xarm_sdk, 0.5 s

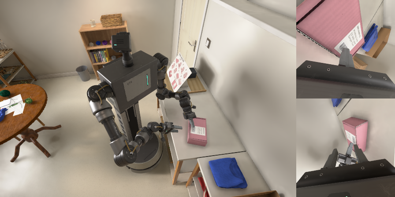R 422 114 177, 52 75 -39, -35 -23 -91, 50. L 455 270 100, 65 -15 -74, 72 -17 67, 0. Base. Camera 737 -404 1127, -54 43 -72, 66 75 -5
right.set_servo_cartesian([422.1, 114.0, 177.4, -113.4, 8.2, -38.4])
right.set_gripper_position(388)
left.set_servo_cartesian([454.7, 269.7, 100.1, 137.9, 0.0, 76.8])
left.set_gripper_position(0)
base.move(0.0, 0.0, 0.0)

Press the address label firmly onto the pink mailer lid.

right.set_servo_cartesian([422.3, 113.4, 177.3, -113.5, 8.3, -38.4])
left.set_servo_cartesian([479.8, 232.5, 90.9, 138.0, 0.1, 76.8])
